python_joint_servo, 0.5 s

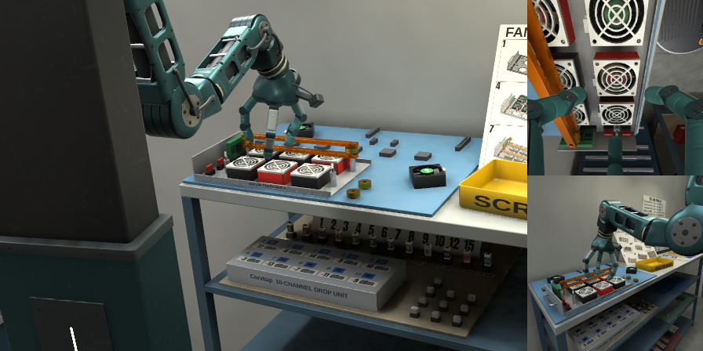R joints 13 8 105 -7 -79 -145, 472 -61 974, 6 25 -97, -73 67 13, 78, tips 0 -47 152, 41 24 152, -41 24 153. Torso joints 834. Base. Camera -895 -582 1444, 87 34 -35, 33 -94 -11
arm.servo_j([0.219, 0.134, 1.841, -0.122, -1.382, -2.531])
arm.gripper.move(0.078)
arm.move_thumb(0.000, -0.047, 0.152)
arm.move_index(0.041, 0.024, 0.152)
arm.move_middle(-0.041, 0.024, 0.153)
torso.move(0.834)
base.move(0.000, 0.000, 0.000)

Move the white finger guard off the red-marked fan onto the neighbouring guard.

arm.servo_j([0.220, 0.118, 1.797, -0.105, -1.325, -2.531])
arm.gripper.move(0.077)
arm.move_index(0.041, 0.024, 0.153)
